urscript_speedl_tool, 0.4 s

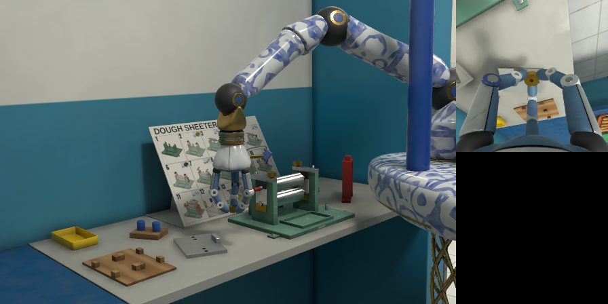R 2 309 1180, -1 100 0, -16 0 -99, 18, tips 0 -17 145, 14 9 145, -14 9 145. Base. Camera 407, 0 15 99, 100 3 0

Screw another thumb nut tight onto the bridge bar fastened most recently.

speedl(in_tool([0.075, -0.258, -0.147, 0.00, -0.01, -1.87]), a=5)
rq_move(223)
set_thumb([0.000, 0.003, -0.005])
set_index([-0.003, -0.003, -0.005])
set_middle([0.003, -0.003, -0.005])
set_base([0.000, 0.000, 0.000])
